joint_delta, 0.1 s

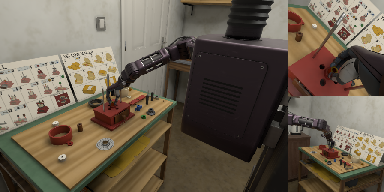R joints 88 42 -113 93 53 -37 61, 573 -127 112, -1 7 -100, 97 26 1, 12, tips 12 26 104, 20 50 106, 4 52 105, -9 36 47, -18 35 43. Torso joints 708. Base. Camera -18 387 523, 55 -72 -43, -78 -62 5

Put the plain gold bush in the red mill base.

R493498501496492503503488t502510497i499494498m500496498r500500500l501499501 B500500500
